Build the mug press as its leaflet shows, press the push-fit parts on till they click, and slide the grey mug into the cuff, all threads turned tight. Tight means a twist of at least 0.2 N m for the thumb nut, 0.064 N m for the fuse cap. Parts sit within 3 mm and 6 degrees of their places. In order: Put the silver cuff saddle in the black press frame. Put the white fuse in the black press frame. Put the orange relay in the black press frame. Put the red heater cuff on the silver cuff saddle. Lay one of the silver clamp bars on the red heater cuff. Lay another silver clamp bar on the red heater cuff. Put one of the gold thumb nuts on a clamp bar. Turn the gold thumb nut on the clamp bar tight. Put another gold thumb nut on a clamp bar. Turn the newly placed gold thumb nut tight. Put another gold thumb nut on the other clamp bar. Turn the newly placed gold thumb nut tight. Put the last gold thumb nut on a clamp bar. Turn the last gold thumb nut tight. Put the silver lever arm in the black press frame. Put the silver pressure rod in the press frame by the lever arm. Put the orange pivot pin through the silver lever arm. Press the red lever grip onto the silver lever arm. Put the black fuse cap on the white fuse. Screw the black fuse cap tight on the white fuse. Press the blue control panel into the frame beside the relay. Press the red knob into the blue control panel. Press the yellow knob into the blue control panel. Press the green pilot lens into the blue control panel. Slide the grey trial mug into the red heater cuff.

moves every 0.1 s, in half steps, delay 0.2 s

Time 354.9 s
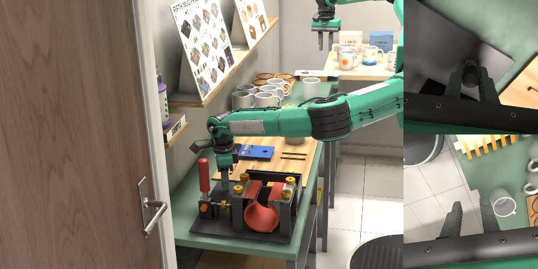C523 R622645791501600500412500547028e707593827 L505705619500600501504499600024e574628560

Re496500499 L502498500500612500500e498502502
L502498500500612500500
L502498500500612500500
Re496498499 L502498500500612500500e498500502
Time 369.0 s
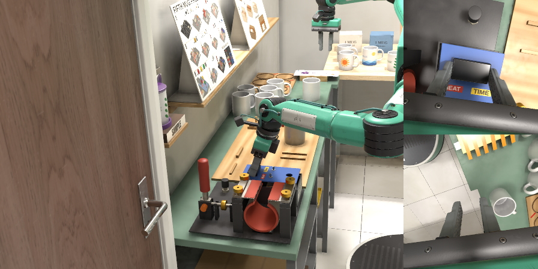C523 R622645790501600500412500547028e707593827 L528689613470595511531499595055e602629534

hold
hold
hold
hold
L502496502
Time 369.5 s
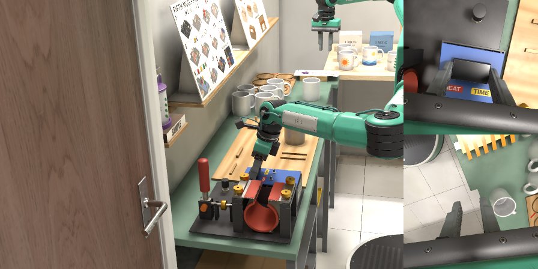C523 R622645790501600500412500547028e707593827 L528690612470595510530499595055e603629534

L502496504
hold
hold
hold
L502502498
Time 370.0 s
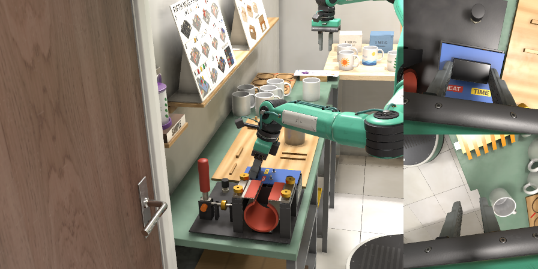C523 R622645790501600500412500547028e707593827 L528690612470595510530499595055e602629534

L500506498
L500506498
L502504500
L504504500
L504506500
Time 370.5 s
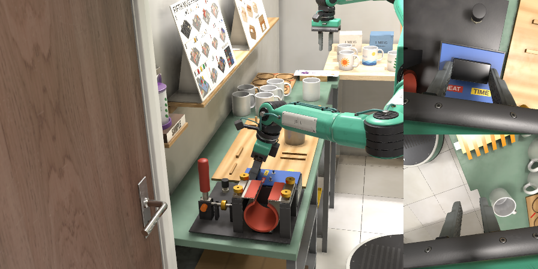C523 R622645790501600500412500547028e707593827 L528691612470595510530499595055e602630534

L502504500
hold
hold
L502500500
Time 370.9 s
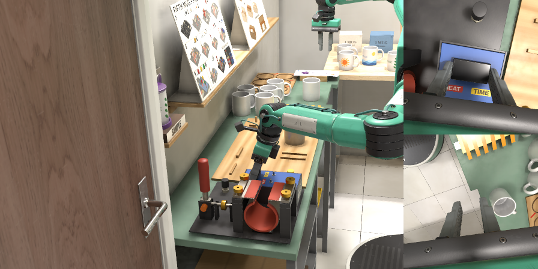C523 R622645790501600500412500547028e707593827 L528693612470595510530499595055e602630534

hold
L502506500
L502512500
L502516500
L502522500
L504526500
L504532500
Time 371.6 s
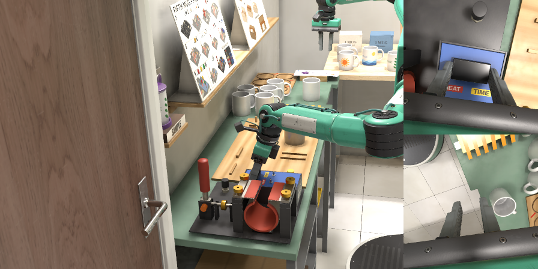C523 R622645791500600500412500547028e707593827 L528693612471595510530499595056e602630534

hold
hold
L504524500
L504516500
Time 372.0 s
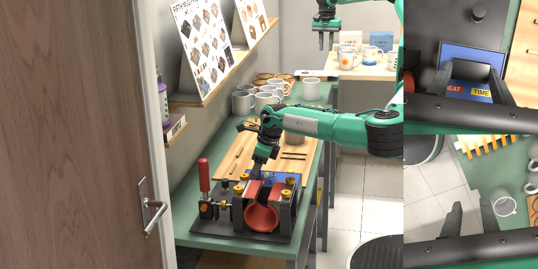C523 R622645791500600500412500547028e706593827 L528693612469594511530499595056e602630534

L504508500
L504502500
L504496500
L504494500
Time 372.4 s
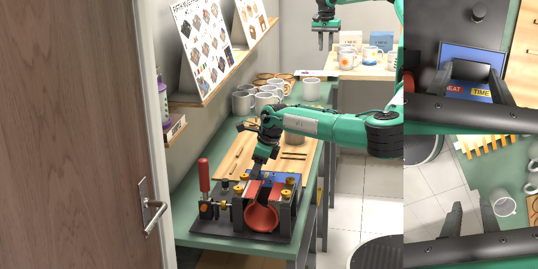C523 R622645791501600500412500547028e706593827 L528693612469594511530499595055e602630534

hold
hold
L504496500
L504498500500500498512
hold
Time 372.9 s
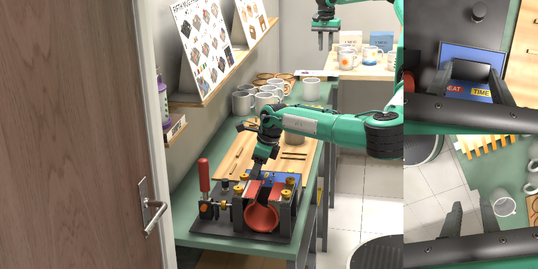C523 R622645790501600500412500547028e707593827 L528693612469595510530499595055e602630534

hold
hold
hold
L504490500
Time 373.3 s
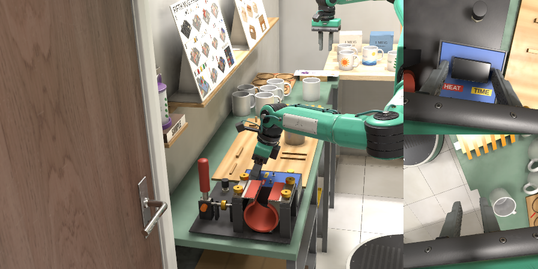C523 R622645790501600500412500547028e707593827 L528693612470595510530499595067e602630534

L508478499
L514464498
L517458504
L519462526500500498500
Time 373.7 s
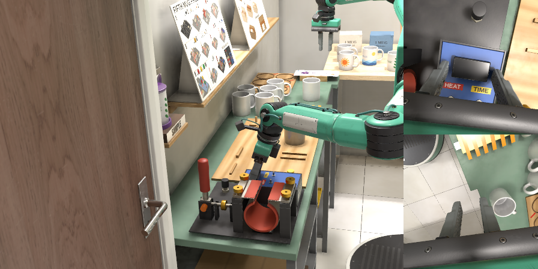C523 R622645790501600500412500547028e707593827 L528691612470595510530499595067e603630534

L522474552498500498473e465484524
L527482585498500498500e441472542
L531486607500500496500e426470553
L534488617500500496500
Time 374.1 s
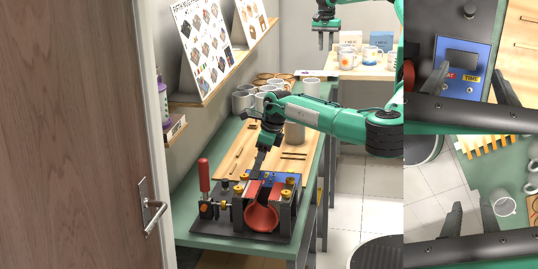C523 R622645790501600501412500547028e707593827 L532684617471595510530499595057e601628535

L537488620500500496500
L535488621500500496500
L535488621500500496500e417470599
L535490621499500494500e422468606
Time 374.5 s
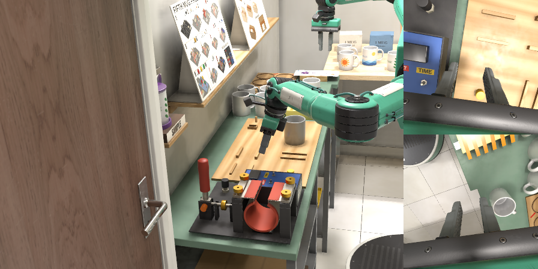C523 R622645791501600500412500547028e707593827 L539682640473596509530500595040e585623548

L535490621499500494500e429472611
L537494620499500492500e436480617
L537496618497500490500e443484624
L536498616497500490500e453486623
